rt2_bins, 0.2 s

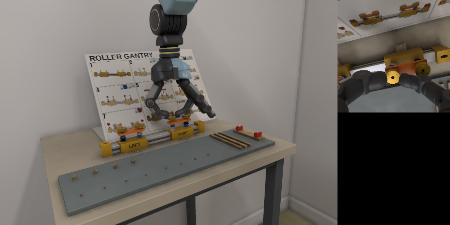R 739 -443 70, 0 0 -100, -92 -39 0, 17, tips 0 -22 159, 30 113 167, 0 18 160, -30 114 166. Camera 618 261 272, 18 -95 -26, -98 -17 -5

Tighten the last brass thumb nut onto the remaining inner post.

0 127 129 128 127 128 56 252 128 128 128 128 127 129 128 128 128 128 124 130
